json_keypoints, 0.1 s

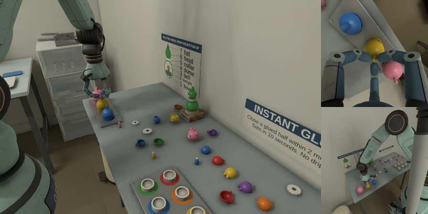R 274 318 868, -1 -1 -100, -34 94 -1, 16, tips 0 -16 132, 14 8 131, -14 8 132. Base. Camera 145 -501 1239, 38 79 -47, 89 -45 -4
{"arm": {"points": [275.1, 319.4, 988.3, 280.1, 301.5, 868.5, 268.0, 335.1, 868.2], "thumb": [0.0, -16.3, 132.0], "index": [13.6, 7.8, 131.5], "middle": [-13.6, 7.7, 131.5]}, "base": [0.0, 0.0, 0.000]}

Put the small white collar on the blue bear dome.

{"arm": {"points": [275.3, 318.0, 997.3, 283.8, 290.9, 877.5, 264.7, 342.9, 877.2], "thumb": [0.0, -25.8, 132.8], "index": [22.7, 12.9, 132.3], "middle": [-22.2, 12.6, 132.4]}}
